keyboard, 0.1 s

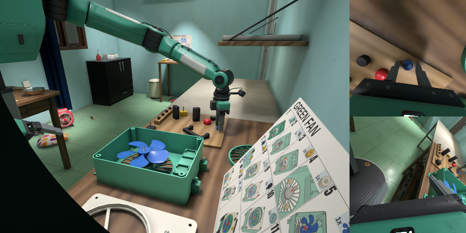R -397 290 511, 28 57 77, 78 -61 17, 110. L 196 361 793, 0 100 -1, 2 -1 -100, 43. Base. Camera 1153, 0 37 93, 100 1 0

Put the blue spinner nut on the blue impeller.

-
